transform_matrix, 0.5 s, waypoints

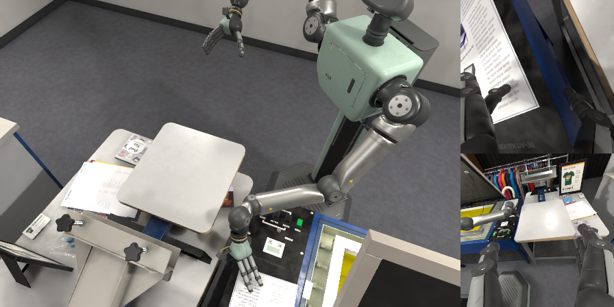R 444 -335 1184, 58 68 -45, 72 -69 -10, 126, tips 0 -75 145, 23 74 147, 0 74 147, -23 74 147. L 678 359 759, 20 50 -84, 25 -86 -45, 90, tips 0 55 145, 23 -99 132, 0 -53 147, -23 -99 132. Camera 849 617 1926, -25 -53 -81, -92 40 2
right matrix: 0.376 0.722 0.581 0.444 0.272 -0.686 0.675 -0.335 0.886 -0.096 -0.454 1.184; gripper: 0.126; thumb: 0.000 -0.075 0.145; index: 0.023 0.074 0.147; middle: 0.000 0.074 0.147; ring: -0.023 0.074 0.147
left matrix: 0.947 0.250 0.203 0.678 0.120 -0.858 0.499 0.359 0.300 -0.448 -0.842 0.759; gripper: 0.090; thumb: 0.000 0.055 0.145; index: 0.023 -0.099 0.132; middle: 0.000 -0.053 0.147; ring: -0.023 -0.099 0.132

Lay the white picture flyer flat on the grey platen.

right matrix: 0.375 0.722 0.582 0.444 0.273 -0.686 0.675 -0.335 0.886 -0.095 -0.454 1.184
left matrix: 0.877 -0.308 0.369 0.682 -0.448 -0.801 0.397 0.328 0.173 -0.514 -0.840 0.753; thumb: 0.000 0.054 0.145; index: 0.023 -0.102 0.129; ring: -0.023 -0.102 0.129
